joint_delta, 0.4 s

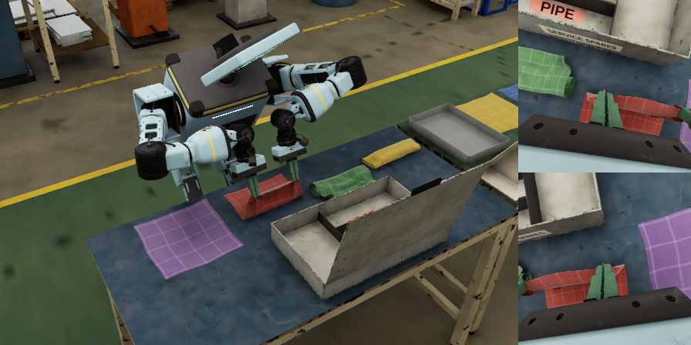R joints 130 29 -93 126 73 -88 97, 457 -78 108, 39 1 -92, 1 -100 -1, 2. L joints 146 27 -108 125 80 -75 99, 458 83 113, 39 0 -92, -1 -100 -1, 2. Torso joints 341. Base. Camera 1678 -792 1272, -68 41 -61, 52 85 -1

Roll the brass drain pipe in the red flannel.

R498498496518489493519498 L500498498520486495527498
